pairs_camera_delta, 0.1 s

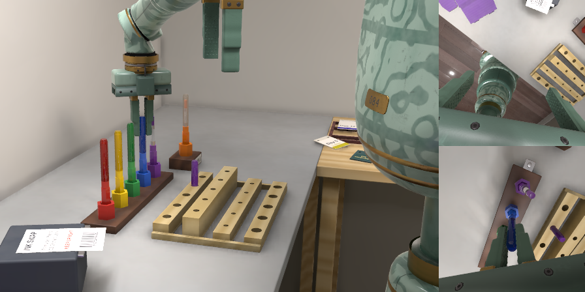R -156 -34 1214, -2 96 28, 94 -8 33, 13. L 1 -116 765, -2 96 28, -21 -27 94, 110. Base. Camera 1238, 2 -96 -28

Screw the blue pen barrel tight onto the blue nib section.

R: position x=-1 y=+3 z=+1 rotation rx=+0.1 ry=-0.4 rz=+0.0 grip=+15 | L: position x=-1 y=+0 z=+1 | base forward=+0 left=+0 turn_left=+0.0
